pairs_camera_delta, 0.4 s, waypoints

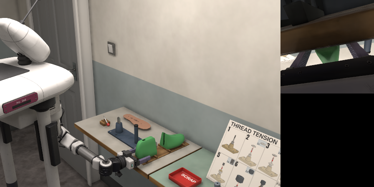R 9 316 1783, 79 -20 58, -61 -28 74, 92. Base. Camera 991, -1 -93 -37

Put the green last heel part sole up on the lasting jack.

position x=+16 y=-2 z=+12 rotation rx=-0.1 ry=+0.0 rz=+0.0 | base forward=+0 left=+0 turn_left=+0.0
